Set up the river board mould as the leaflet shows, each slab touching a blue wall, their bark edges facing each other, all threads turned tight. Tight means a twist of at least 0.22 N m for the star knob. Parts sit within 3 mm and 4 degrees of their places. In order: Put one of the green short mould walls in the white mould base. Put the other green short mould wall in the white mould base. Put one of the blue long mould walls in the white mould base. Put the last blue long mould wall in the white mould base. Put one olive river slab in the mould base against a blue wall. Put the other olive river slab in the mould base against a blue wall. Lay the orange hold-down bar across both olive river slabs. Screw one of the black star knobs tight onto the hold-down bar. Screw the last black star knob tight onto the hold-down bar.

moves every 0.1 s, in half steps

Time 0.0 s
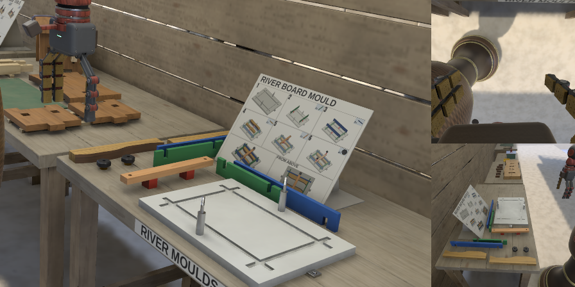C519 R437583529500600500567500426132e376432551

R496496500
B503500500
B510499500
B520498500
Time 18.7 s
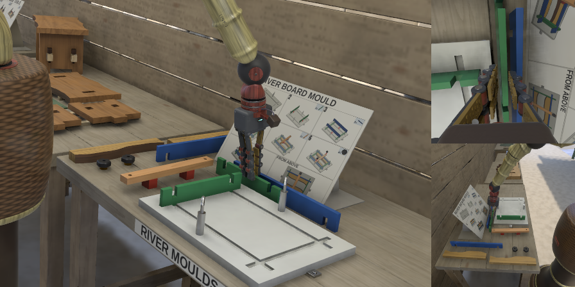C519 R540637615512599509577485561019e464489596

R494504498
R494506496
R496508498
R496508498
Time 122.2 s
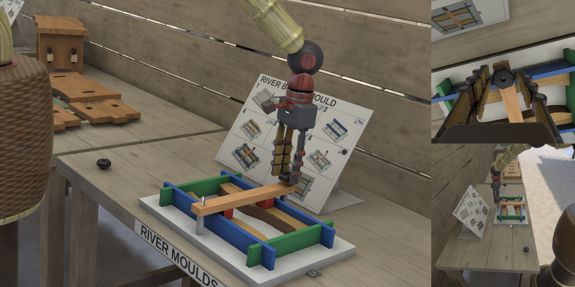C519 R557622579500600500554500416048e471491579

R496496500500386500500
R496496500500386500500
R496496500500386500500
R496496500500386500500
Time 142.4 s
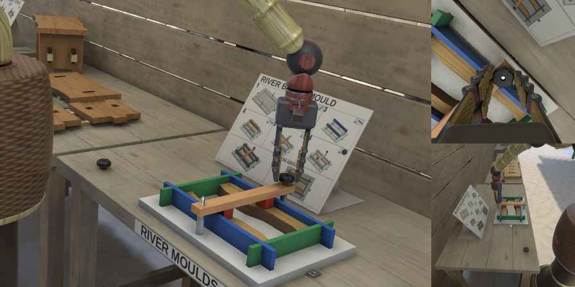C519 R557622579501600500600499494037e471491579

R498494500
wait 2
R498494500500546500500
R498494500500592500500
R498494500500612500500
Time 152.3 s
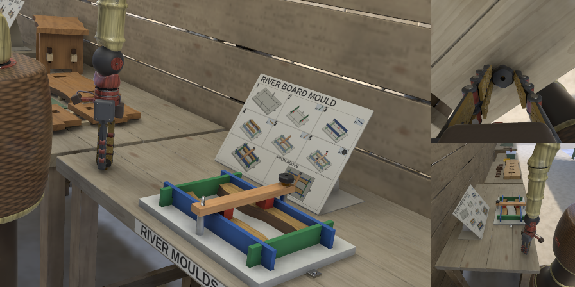C519 R438647633500600500502500400037e431474627

Re455510465
Re455510465
Re455510465
Re455510465
Re455510465
Re455510465
Re455510465
Re455510465
R500498496
Re457512463
Re457512463
Re457512465
Re457512465
Re457512465
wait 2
R504488494500498500500
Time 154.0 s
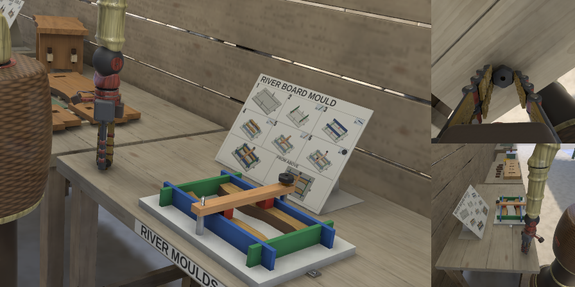C519 R438647633500600500502500400037e431474627

R509476485500494500500
R520464471500486500500
R533460456500478500500
R544462441500472500500
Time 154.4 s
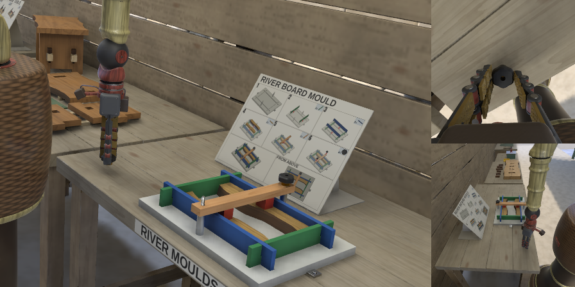C519 R442641627500600500512500401037e433468621

R551470432500466500500
R555472430500464500500
R555472430498464500500
R553470430498464500500
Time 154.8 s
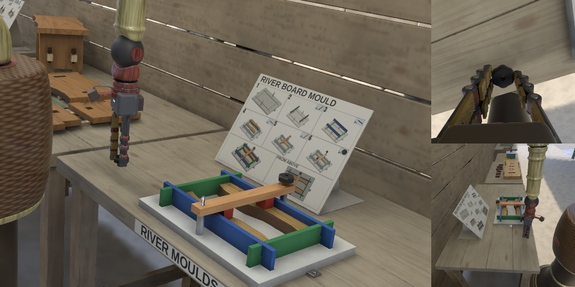C519 R453635612500600501537501407037e444463608

R553470430498462498500
R553472430498462498500
R555472432498464498500
R553474432498464500500
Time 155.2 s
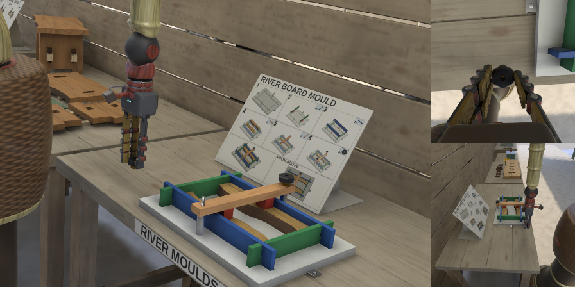C519 R465629595500600500563500422037e453457595

R553472432498464500500e520482442
R551472432500464500500e500484440
R559464426500458500500
R566462415502452500500
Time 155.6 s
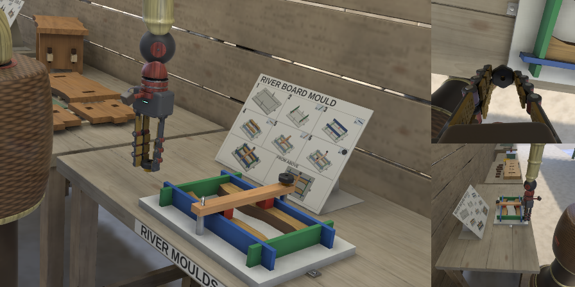C519 R475625582500600500580500440037e455454583

R564466415502456500500
R555472426500460500500
R551474432498462498500
R551472432498462498500
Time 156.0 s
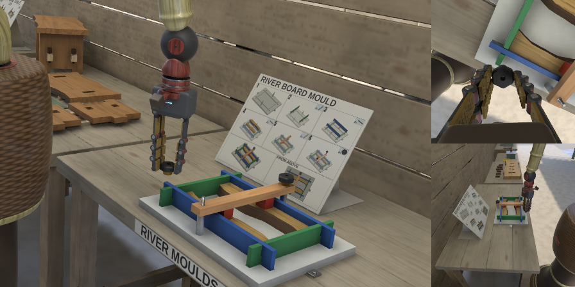C519 R486620567500600501593501463037e453452570

R549472432498462498500
R549472430498464500500
R549474430500464500500
R551476430500464498500
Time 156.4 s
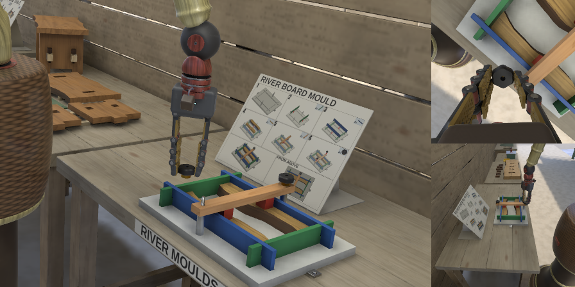C519 R497614552499600501599501489037e452452562

R547480432500464498500
R540496441498470500500
R531512456498476500500
R518520473498484498500
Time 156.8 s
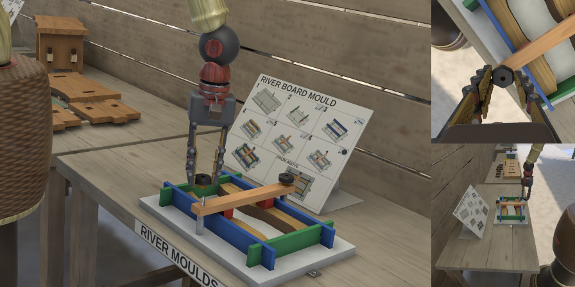C519 R507615539499600500599501513037e454456555

R507518487
R500510496500498498500
hold
R496496500
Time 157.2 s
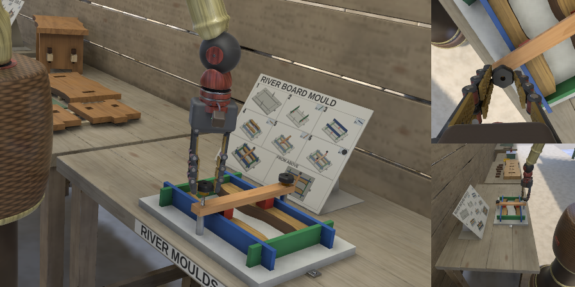C519 R507617538500600500599500515037e456458553

hold
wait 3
R496496502
hold
hold
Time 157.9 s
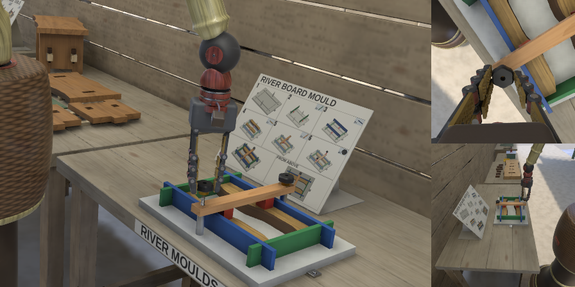C519 R507617538500600500599500515037e456458553

hold
hold
R498498502
R498500502
R498504502
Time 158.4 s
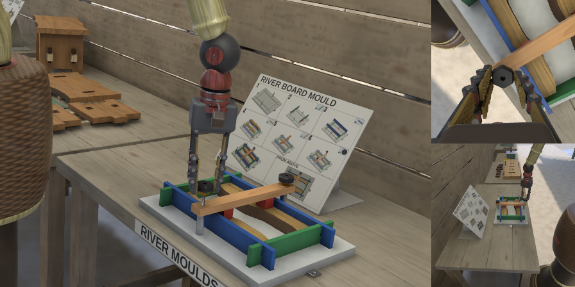C519 R507617539500600500599500515037e456458554

R498506500
R496506500
R496506498
R498506500
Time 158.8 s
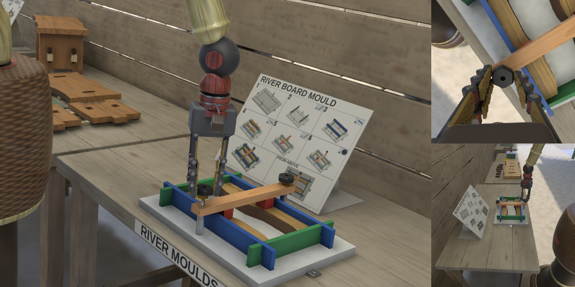C519 R507619538500600500599500515037e457460553

R498508500
R498506500
R496506500
R496506500
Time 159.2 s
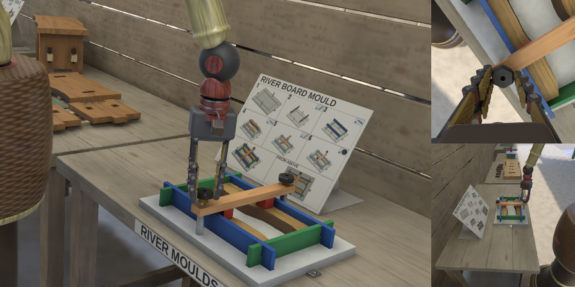C519 R508622538500600500599500515037e458461553

R496508500
R496508500
R498496500
R496496500
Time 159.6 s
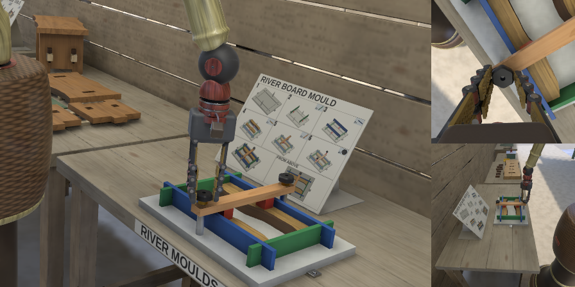C519 R507623538500600500599500515037e459462553

hold
hold
hold
hold
R496496500498546500500
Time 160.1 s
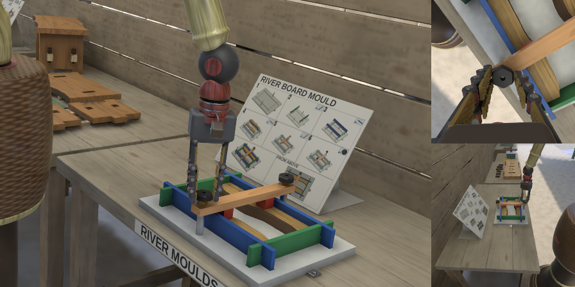C519 R507623538500600500599500512037e458462553

R496496500498594500500
R496496500500614498500
R498496500500614498500
R498496500500614498500
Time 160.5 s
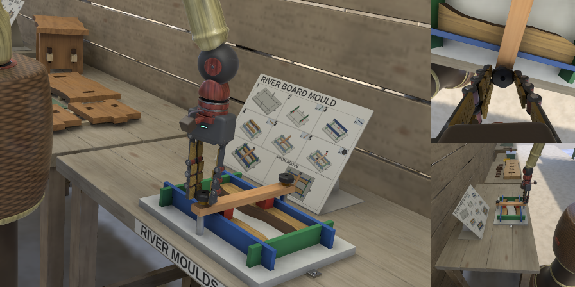C519 R507623538500600500576500436037e458462553

R500496500500614498500
R500496500500614498500
R500496500500614498500
R502496498500614498500
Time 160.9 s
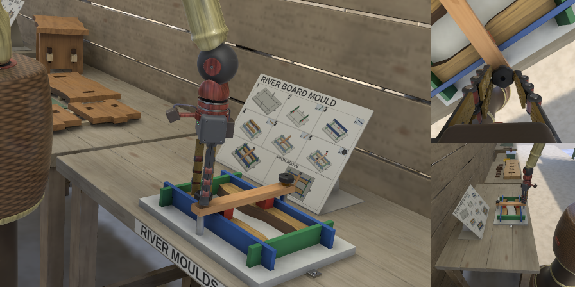C519 R507623539500600500503500400037e458462553

R502496498498614498500
R502496498498614498500
R502496496498614498500
R502496496498614498500
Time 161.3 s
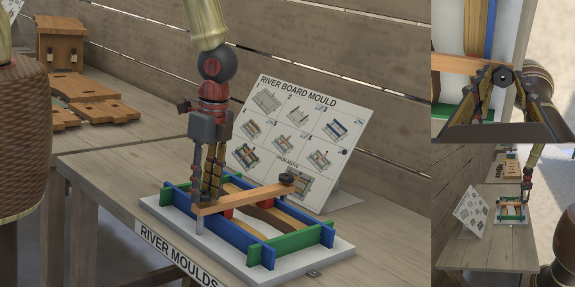C519 R507623539500600500428500430037e458462553

R502496496498614498500
R502496494498614498500
R500496494498614500500
R500494494498614500500
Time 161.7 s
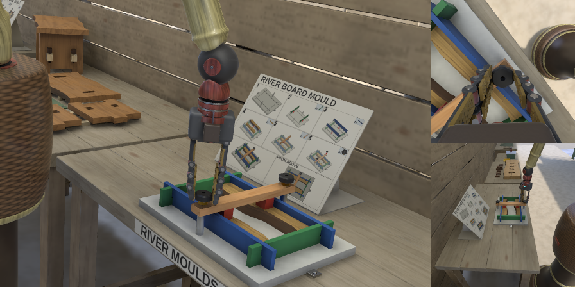C519 R507623539500600501400500507037e458463553

R500494494498614500500
R498494494498614500500
R498494494498614500500
R498494494498614500500
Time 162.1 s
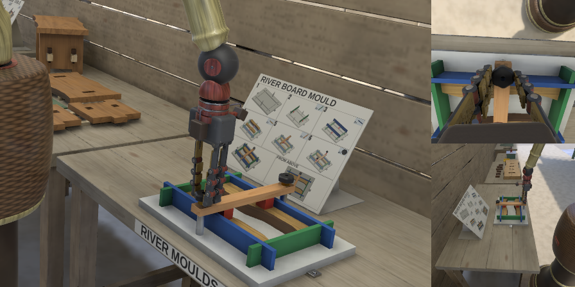C519 R508623539500600501430500572037e458463553

R496494494498612500511
R496494494498602500500
R496494494498586500500
R496494496498552500500
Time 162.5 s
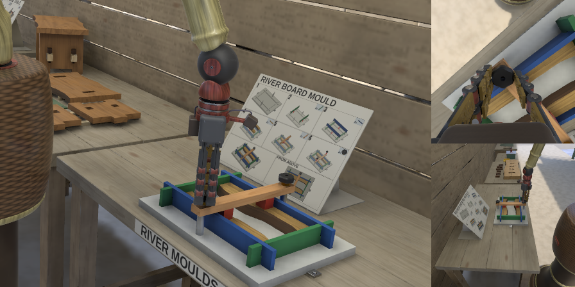C519 R508623539501600500497500600037e457463553

R496494496498512502500
R496496498498456500500
R496498502500410500500
R498496502500390500500
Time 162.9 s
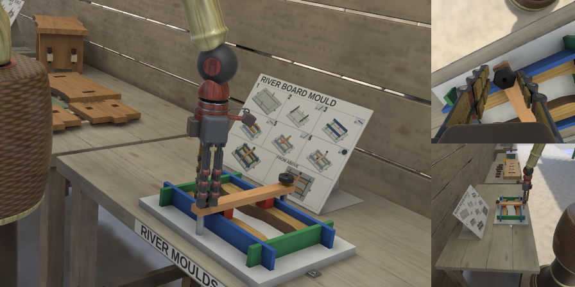C519 R507623538500600500463500593048e457463553

R498496500500386500500
R496496500500386500500
R496496500500386500500
R498496500500386500500
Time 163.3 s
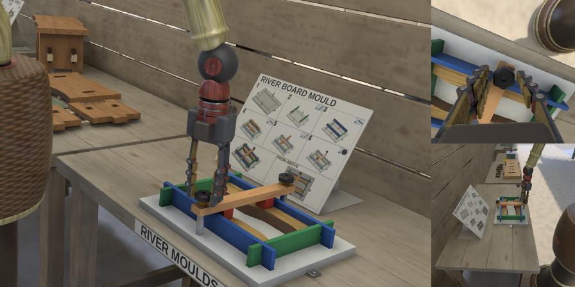C519 R507623538500600500406500535048e457463553

R498496500500386500500
R496496500500386500500
R496496500500386500500
R496498500500386500500
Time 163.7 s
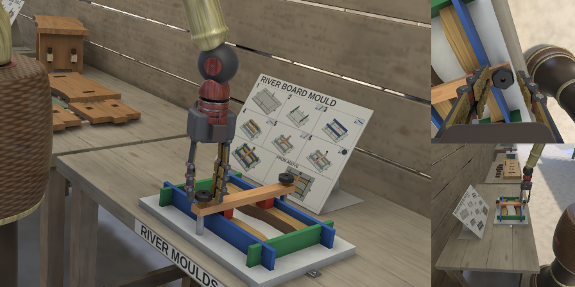C519 R507623539500600500412500453048e457463553

R498496500500386500500
R498496498500388500500
R498496498500388500500
R496498500500386500500
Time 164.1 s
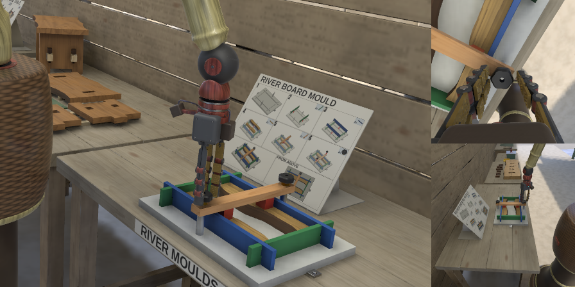C519 R507623538500600500465500406048e457463553

R496496500500386500500
R496496500500386500500
R498496500500386500500
R498496500500386500500
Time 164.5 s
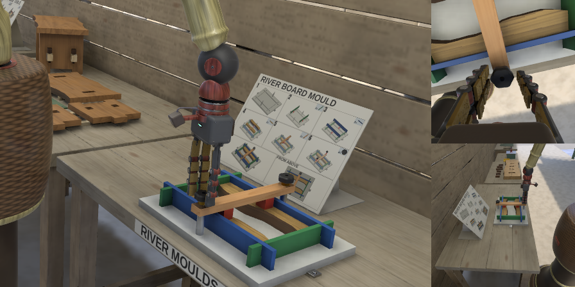C519 R507623538500600500555500417048e457463553

R498496500500386500500
R498496500500386500500
R496496500500386500500
R496496500500386500500
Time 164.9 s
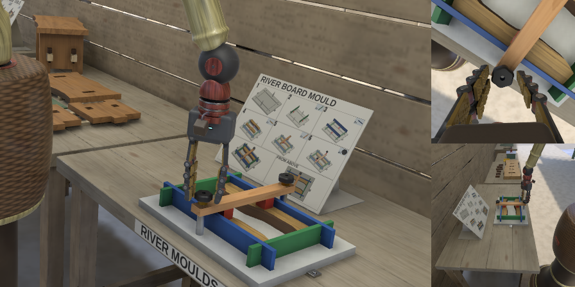C519 R507623538500600500599500485048e457463554

R496498500500386500500
R498498500500386500500
R498496500500388500485
R498496500500394500500
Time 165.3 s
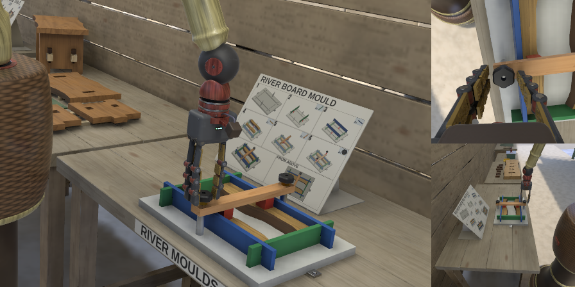C519 R507623538500600499583501555048e457463554

R498496500502406500500
R498496500502442500500
R496496500500478498500
hold
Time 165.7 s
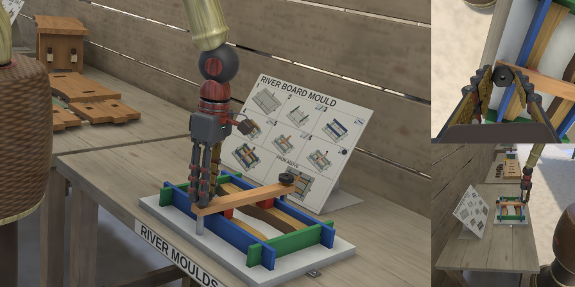C519 R508623539501600499551500586038e456463554

hold
hold
hold
R494496498500548502500
R494496498500594500500
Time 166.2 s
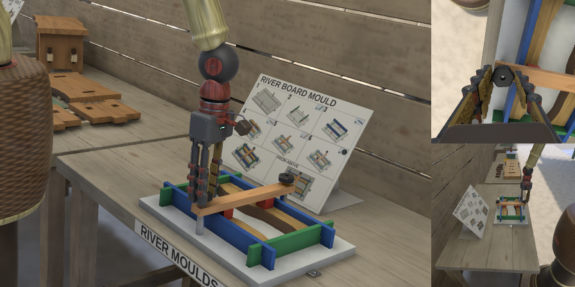C519 R508623539500600500568500573037e456463554

R494496498500614500500
R494496500500616500500
R496496500500616500500
R496496500500614500500
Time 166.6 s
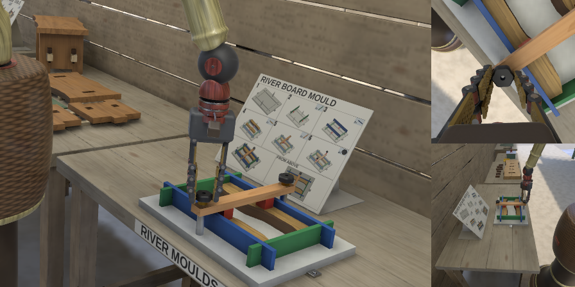C519 R507623538500600499600500498037e456463554

R496496500500614500500
R498496500500614500500
R498496500500614498500
R500496500500614498500
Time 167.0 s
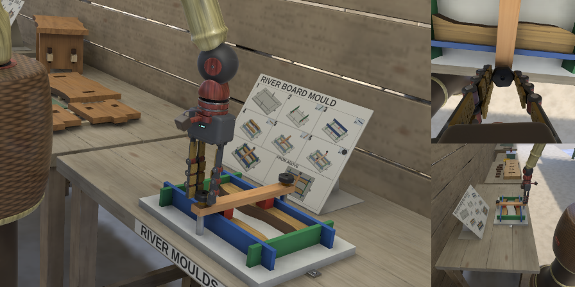C519 R507623538500600499573500432037e456463554

R500496500500614498500
R500496500500614498500
R502496500500614498500
R502496498500614498500
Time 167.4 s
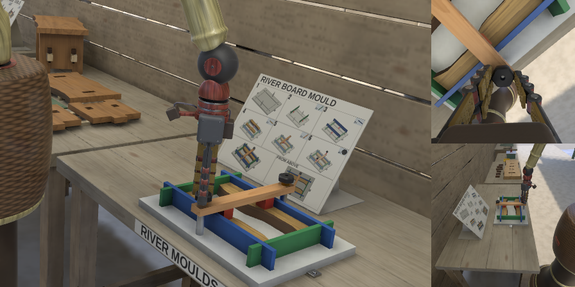C519 R507623539499600500498500400037e456464554

R502496498500614498500
R502496496498616498500
R502496496498616498500
R502496496498614498500
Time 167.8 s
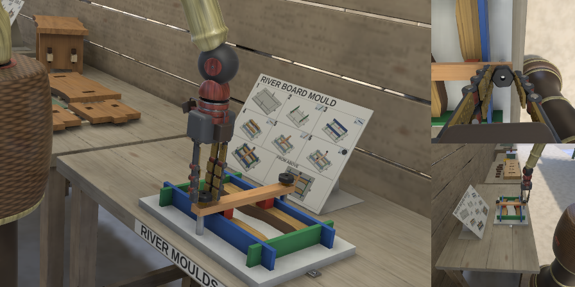C519 R507623539499600500418500443037e456464554

R502496494498614498500
R500494496498614498500
R498494496498614498500
R498494496498614498500
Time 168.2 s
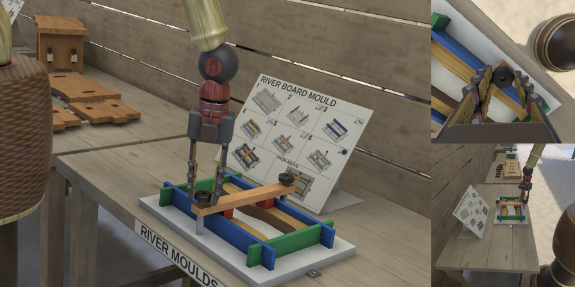C519 R507623539500600500403500522037e456464554

R498494496498614498500
R498494496498614498500
R498494496498614500500
R498494496498614500511
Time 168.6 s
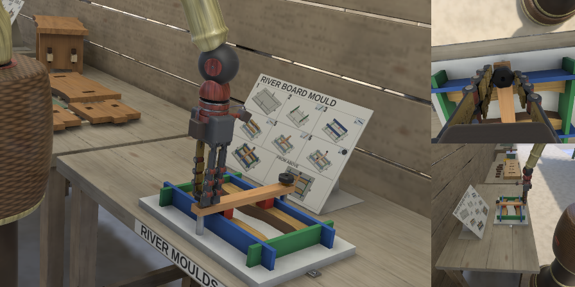C519 R507623539500600500443500582037e455464554

R498494496498608498500
R498494496498594498500
R498494496500556500500
R496496500500514500500
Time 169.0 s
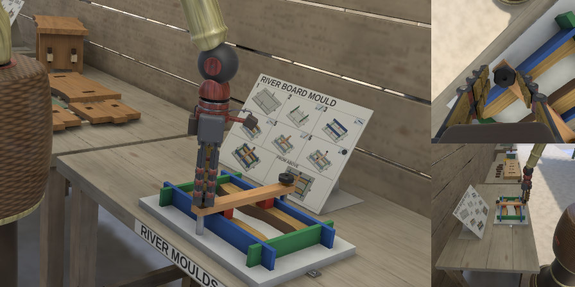C519 R507622538500600500503500600048e455464554

R496498502500458500500
R496498502498410500500
R498498500500390500500
R498496500500386500500
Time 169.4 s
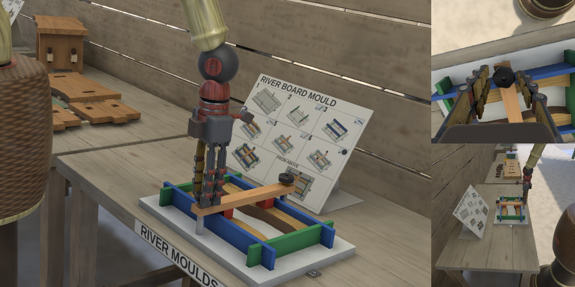C519 R507623539500600500453500588048e455464554

R496496498500386500500
R496496500500386500500
R496496500500386500500
R498496500500386500500
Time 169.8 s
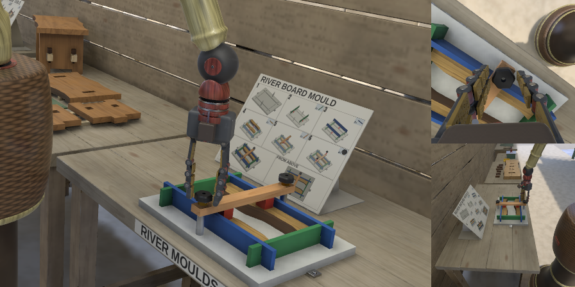C519 R507623538500600499401500513048e455464554

R498496500500386500500
R498496500500386500500
R496496500500386500500
R496496500500386500500
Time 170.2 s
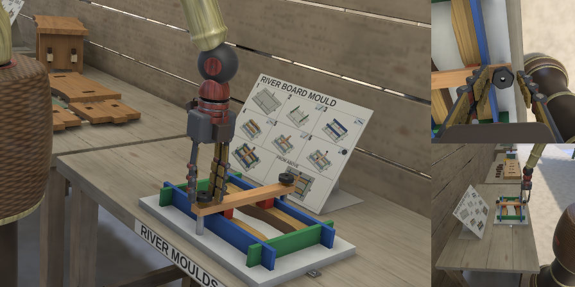C519 R507623539500600500424500435048e455464554

R498496500500388500500
R498496498500388500500
R498496498500386500500
R498496500500386500500
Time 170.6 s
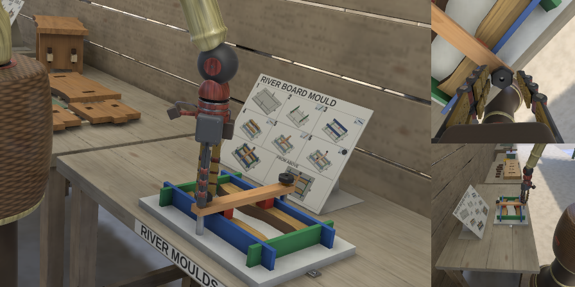C519 R507623538500600500497500400048e455464554

R498496500500386500500
R496496500500386500500
R496496500500386500500
R496496500500386500500
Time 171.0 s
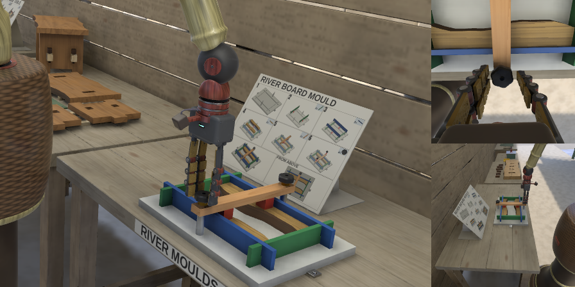C519 R507622538500600500572500431048e454464554

R498498500500386500500
R498498500500386500500
R496498500500386500500
R496496500500386500500
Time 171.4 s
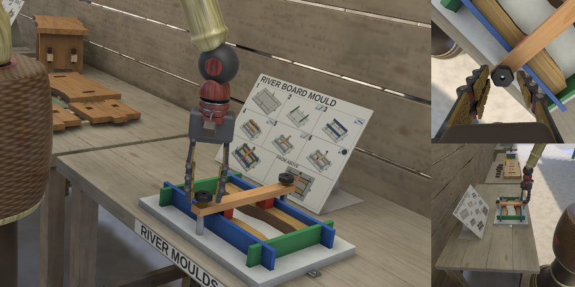C519 R507623538500600500600500507048e455465554

R496496500500388500500
R496496500500388500485
R496496500500392500500
R498496500500404500500
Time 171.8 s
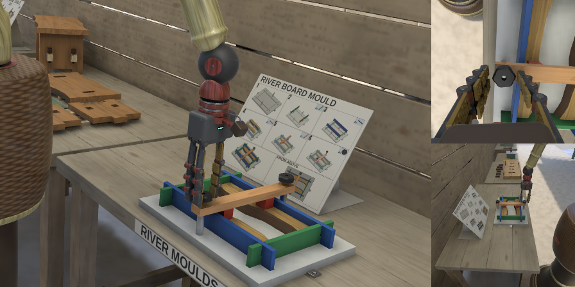C519 R507623538500600500564500577047e454465554

R498496500500442500500
hold
R496496500500498500500
hold
hold
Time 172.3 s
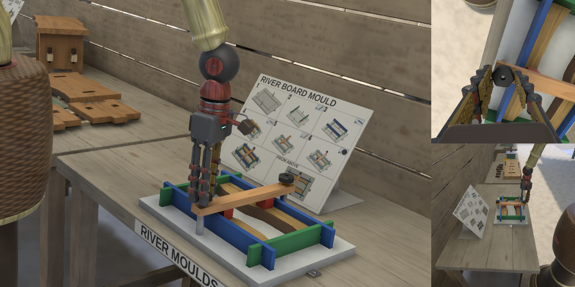C519 R508623539500600500550500587037e454465554

hold
R494496498500546500500
R494496498500594498500
R494496498500614498500
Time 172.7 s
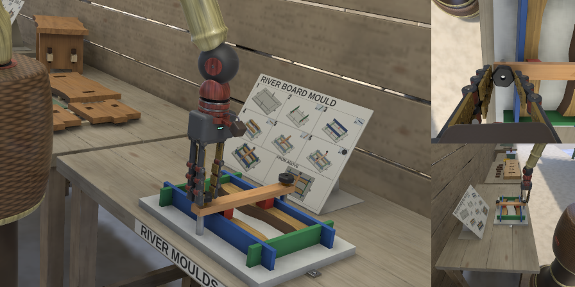C519 R508623539501600499581500558037e454464554

R496496500500616500500
R496496500500616500500
R496496500500616500500
R498496500500614500500
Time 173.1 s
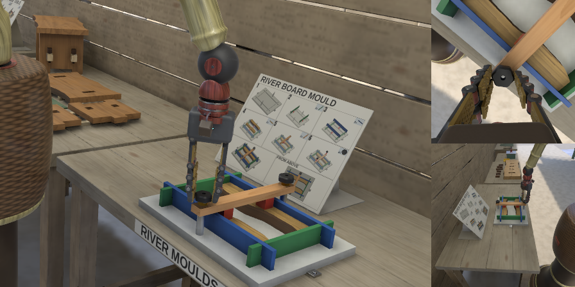C519 R507623538500600500598500478037e454465554

R498496500500614498500
R498496500500614498500
R500496500500614498500
R500496500500614498500
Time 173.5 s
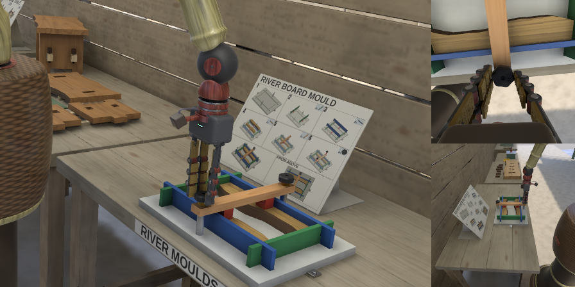C519 R507623539500600500549500413037e454465554

R500496498500614498500
R502496498500614498500
R502496498500614498500
R502496498498614498500
